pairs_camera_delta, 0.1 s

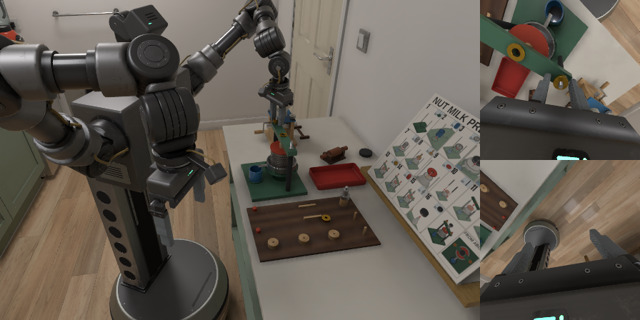R -103 104 602, 2 83 56, -37 53 -76, 110. L 138 -149 1196, 2 83 56, -52 -47 71, 36. Base. Camera 768, -2 -83 -56

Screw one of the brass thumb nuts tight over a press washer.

R: position x=+0 y=+0 z=+0 | L: position x=+0 y=+0 z=+0 rotation rx=-0.5 ry=-24.8 rz=-16.9 | base forward=+0 left=+0 turn_left=+0.0
